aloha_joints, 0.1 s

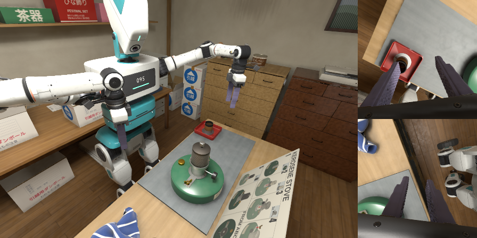R joints 133 62 -109 138 -63 89 8, 284 -227 233, 0 0 -100, -90 43 0, 34. L joints 122 53 -109 88 -72 98 -107, 485 330 272, 0 0 -100, 64 -76 0, 70. Torso joints 374. Base. Camera 755 -507 682, -50 68 -54, 79 61 5
[2.122, 0.919, -1.896, 1.530, -1.251, 1.705, -1.863, 0.55, 2.313, 1.085, -1.907, 2.404, -1.106, 1.553, 0.135, 0.27, 0.374, 0.000, 0.000, 0.000]

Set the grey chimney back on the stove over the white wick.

done
